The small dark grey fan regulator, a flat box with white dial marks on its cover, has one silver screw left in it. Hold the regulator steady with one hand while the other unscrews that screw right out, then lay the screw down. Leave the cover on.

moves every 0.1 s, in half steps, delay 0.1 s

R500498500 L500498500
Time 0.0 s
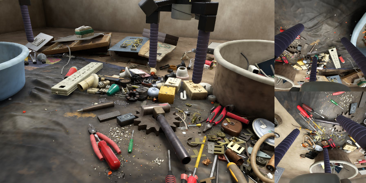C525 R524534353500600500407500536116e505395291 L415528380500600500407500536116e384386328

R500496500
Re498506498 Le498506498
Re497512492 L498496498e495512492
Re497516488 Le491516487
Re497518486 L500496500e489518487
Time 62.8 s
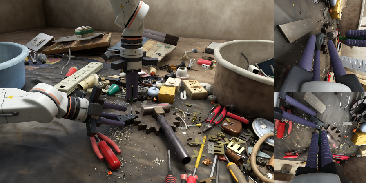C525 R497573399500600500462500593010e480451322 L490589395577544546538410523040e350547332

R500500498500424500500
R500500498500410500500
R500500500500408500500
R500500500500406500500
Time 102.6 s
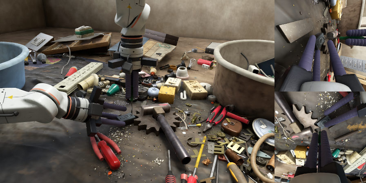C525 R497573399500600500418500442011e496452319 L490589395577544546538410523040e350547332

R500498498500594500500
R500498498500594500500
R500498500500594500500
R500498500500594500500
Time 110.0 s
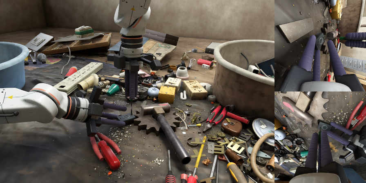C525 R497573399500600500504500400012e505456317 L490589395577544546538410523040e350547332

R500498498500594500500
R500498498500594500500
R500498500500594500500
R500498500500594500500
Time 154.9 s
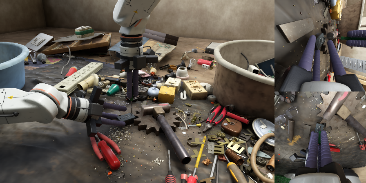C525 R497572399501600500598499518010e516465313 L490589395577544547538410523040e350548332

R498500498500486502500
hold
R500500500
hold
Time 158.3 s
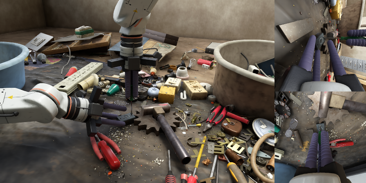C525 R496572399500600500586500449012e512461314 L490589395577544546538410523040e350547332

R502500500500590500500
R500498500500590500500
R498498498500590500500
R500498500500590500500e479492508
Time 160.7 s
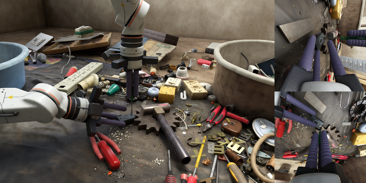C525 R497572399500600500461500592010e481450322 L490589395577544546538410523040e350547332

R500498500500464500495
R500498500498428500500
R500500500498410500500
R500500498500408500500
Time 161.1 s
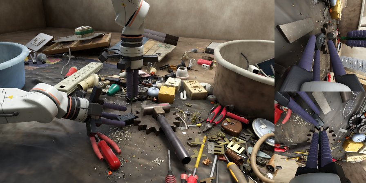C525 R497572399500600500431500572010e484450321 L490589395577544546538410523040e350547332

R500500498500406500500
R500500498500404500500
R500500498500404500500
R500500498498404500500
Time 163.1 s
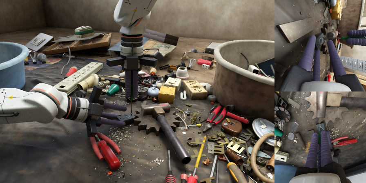C525 R497572399500600500593500462011e512461314 L490589395577544546538410523040e350547332

R500500500502412500500
R500500500502420500509
R500500500500452500500
hold
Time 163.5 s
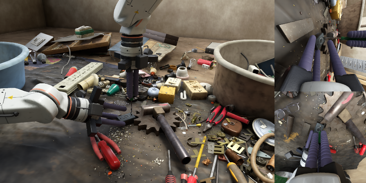C525 R497572399500600500597500524011e516466313 L490589395577544546538410523040e350547332

hold
hold
hold
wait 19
R500500498500536500500
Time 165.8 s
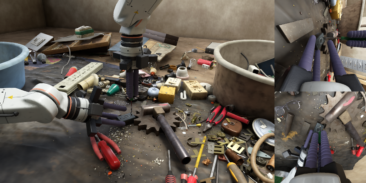C525 R497572399500600500597500524011e516466313 L490589395577544546538410523040e350547332

R500500498500574500500
R500500500500586500500e485490507
R498500500500586500500
R500500500500588500500
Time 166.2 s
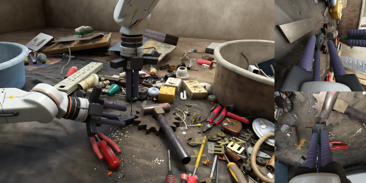C525 R497572399500600500596500472012e514463314 L490589395577544546538410523040e350547332

R500498500500588500500
R500498498500590500500
R500498498500590500500
R500498500500590500500e481490506
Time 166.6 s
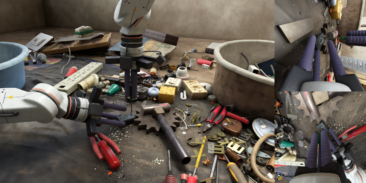C525 R497572399500600500557500418012e510459315 L490589395577544546538410523040e350547332

R500498500500590500500
R500498500500592500500
R500498500500592500500
R500498500500592500500
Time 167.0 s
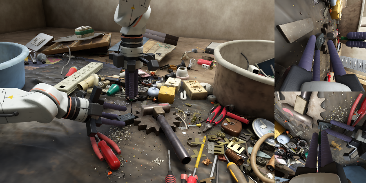C525 R497572399500600500491500400011e505455317 L490589395577544546538410523040e350547332

R500498498500592500500
R500498498500594500500
R500498500500594500500
R500498500500594500500
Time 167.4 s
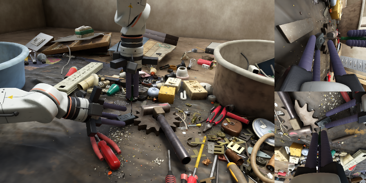C525 R497572399500600500428500431012e499452318 L490589395577544546538410523040e350547332

R500498500500594500500
R500498500500594500500
R500498500500594500500
R500498500500594500500e480502504
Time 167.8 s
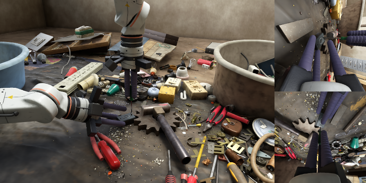C525 R497572399500600500400500496012e492450320 L490589395577544546538410523040e350547332

R500498498500594500500
R500498498500594500500
R498500500500592500500
R500500500500590500500
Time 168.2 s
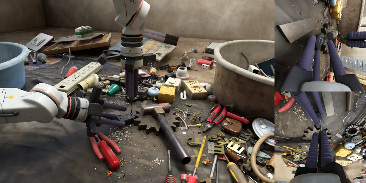C525 R497572399500600500428500570011e485450321 L490589395577544546538410523040e350547332

R500500498500586500490
R500498498500552500500
hold
hold
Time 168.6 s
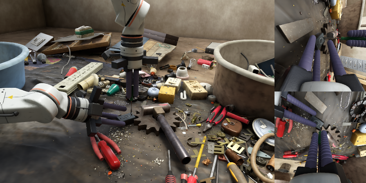C525 R497572399500600500462500592011e482450322 L490589395577544546538410523040e350547332

R500498500500494498500
R500498500500464498500
R500500500500428500500
R500500500500410502500
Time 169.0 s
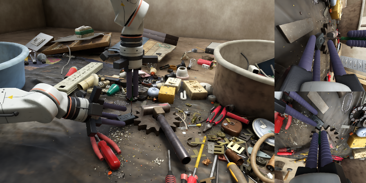C525 R497572399500600500444500583010e482450322 L490589395577544546538410523040e350547332

R500500500500406500500
R500500498500406500500
R500500498500406500500
R500500498500404500500
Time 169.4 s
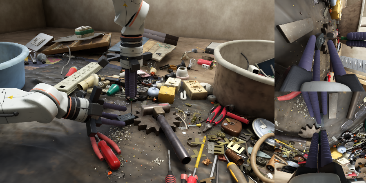C525 R497572399500600500404500527010e488450321 L490589395577544546538410523040e350547332

R500500498500404500500
R500500498498406500500
R500500500498404500500
R500500500500404500500
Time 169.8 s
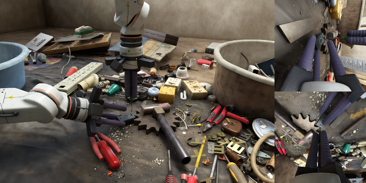C525 R497572399501600500410501456010e495451319 L490589395577544546538410523040e350547332

R500500498500404502500
R500500500500406500500
R500500500500406500500
R500500500500406500500
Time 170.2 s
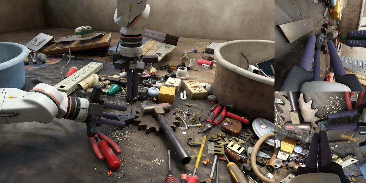C525 R497572399500600500470500405010e502454317 L490589395577544546538410523040e350547332

R500500500500408500500
R500500500500408500500e531526493
R500500498500408500500
R500500498500410502500
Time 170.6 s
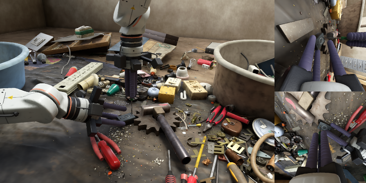C525 R497572399501600500539500408010e508458316 L490589395577544546538410523040e350547332

R500500498500408500500
R498500500500408500500
R498500500498410500500
R498500500498412500500
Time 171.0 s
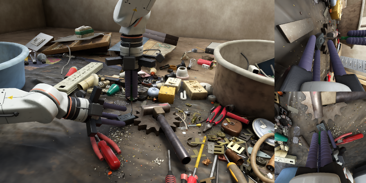C525 R497572399500600500584500446010e512460315 L490589395577544547538410523040e350547332

R498500498500412502500
R500500498500412502500e521530494
R498500498500418500509
R498500498500450500500
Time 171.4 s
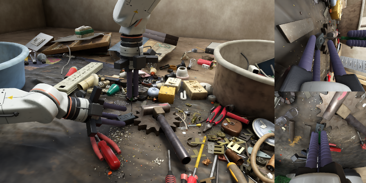C525 R497572399501600500600499510010e515465313 L490589395577544547538410523040e350547332

R500500498498482502500
hold
hold
hold
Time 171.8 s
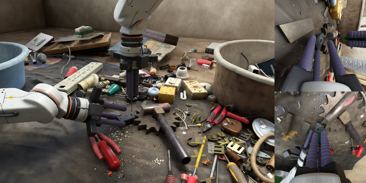C525 R497572399500600500597500524011e517466313 L490589395577544546538410523040e350547332

hold
hold
hold
hold
hold
R498500500500500500500
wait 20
R500500498500536500500
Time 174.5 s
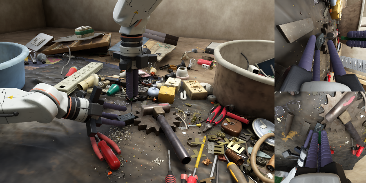C525 R497572399500600500597500524011e516466313 L490589395577544546538410523040e350547332

R500500498500574500500
R500500500500586500500
R500500500500586500500e483488507
R500500500500588500500
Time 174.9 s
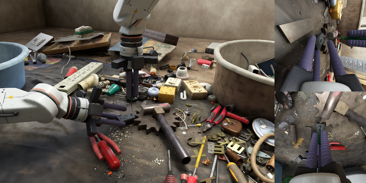C525 R497572399500600500598500481012e514463314 L490589395577544546538410523040e350547332

R500500498500590500500
R500498498500590500500
R502498498500590500500e483490507
R500498500500590500500
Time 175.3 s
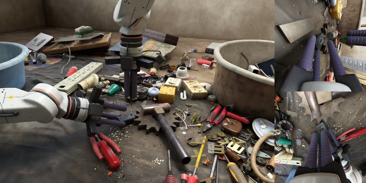C525 R497572399500600500564500423012e510459315 L490589395577544546538410523040e350547332

R500498500500590500500
R500498500500590500500
R500498500500590500500
R500498500500592500500
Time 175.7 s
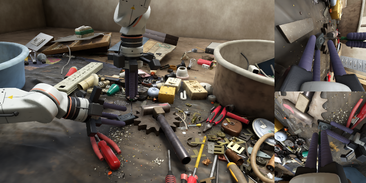C525 R497572399500600500500500400012e505455317 L490589395577544546538410523040e350547332

R500498500500594500500
R500498500500594500500
R500498500500594500500
R500498500500594500500
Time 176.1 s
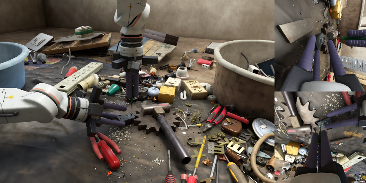C525 R497572399500600500428500431012e497452319 L490589395577544546538410523040e350547332

R500498498500594500500e480496504
R500498498502594500500
R500498500502594500500
R498498500500594500500
